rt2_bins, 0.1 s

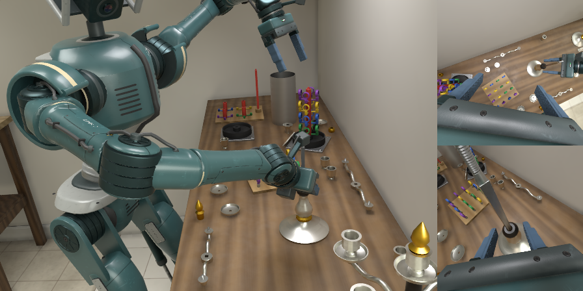R 508 33 926, 13 73 -67, 99 -17 0, 54. L 437 262 1174, 41 -10 -91, -25 -97 0, 110. Base. Camera 686 -806 1439, -38 83 -41, 92 38 -10

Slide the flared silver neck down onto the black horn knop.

0 127 124 140 128 128 128 116 128 128 128 128 128 128 0 128 128 128
